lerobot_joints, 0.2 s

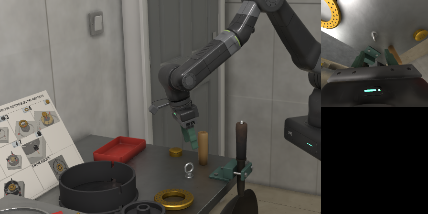R joints -12 54 66 3 73 12, 613 65 122, -24 1 -97, -2 -100 0, 59. Torso joints 491. Base. Camera 1131 1500 688, -27 -92 -28, -96 29 -3
{"j1.pos": -12.1, "j2.pos": 53.9, "j3.pos": 65.8, "j4.pos": 3.4, "j5.pos": 73.5, "j6.pos": 11.7, "grip.pos": 54, "t1.pos": 491.0, "forward.pos": 0.0, "left.pos": 0.0, "turn_left.pos": 0.0}

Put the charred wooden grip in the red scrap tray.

{"j1.pos": -9.5, "j2.pos": 55.2, "j3.pos": 57.2, "j4.pos": 12.4, "j5.pos": 94.6, "j6.pos": 22.5, "grip.pos": 57, "t1.pos": 491.0, "forward.pos": -0.2, "left.pos": 0.1, "turn_left.pos": 0.0}
